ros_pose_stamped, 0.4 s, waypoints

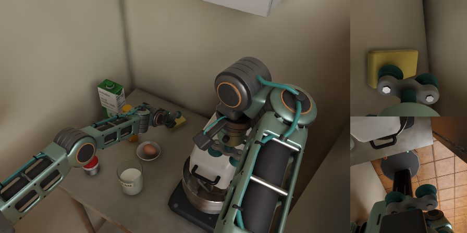R 491 -197 479, 0 0 -100, 0 -100 0, 40. L 872 153 52, 73 -9 -68, 60 -41 69, 0. Camera 128 -287 967, 60 35 -72, 52 -86 1
right_pose: {position: {x: 0.4912, y: -0.1972, z: 0.4789}, orientation: {x: 1.000, y: 0.000, z: 0.000, w: 0.000}}
right_gripper: {position: 0.0400}
left_pose: {position: {x: 0.8721, y: 0.1527, z: 0.0516}, orientation: {x: 0.781, y: 0.481, z: 0.312, w: 0.248}}
left_gripper: {position: 0.0000}

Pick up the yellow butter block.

right_pose: {position: {x: 0.4914, y: -0.1971, z: 0.4788}, orientation: {x: 1.000, y: 0.000, z: 0.000, w: 0.000}}
left_pose: {position: {x: 0.8572, y: 0.1426, z: 0.0433}, orientation: {x: 0.799, y: 0.497, z: 0.258, w: 0.218}}
